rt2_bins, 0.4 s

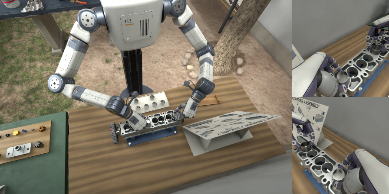R 522 -70 169, -16 48 -86, 95 31 0, 17, tips 15 25 124, 15 68 125, 7 45 63, -10 43 56, -22 42 51. L 534 102 170, -22 -45 -87, -90 44 0, 16, tips 14 -26 124, 16 -69 125, 6 -45 63, -10 -43 56, -22 -42 51. Base. Camera 787 -172 950, -46 16 -87, 31 95 1

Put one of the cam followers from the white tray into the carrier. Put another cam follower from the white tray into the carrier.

0 128 128 124 128 128 128 251 128 128 128 128 128 128 128 128 128 128 128 128 128 128 128 128 128 124 128 128 128 253 128 128 128 128 128 128 128 128 128 128 128 128 128 128 128 128 128 128
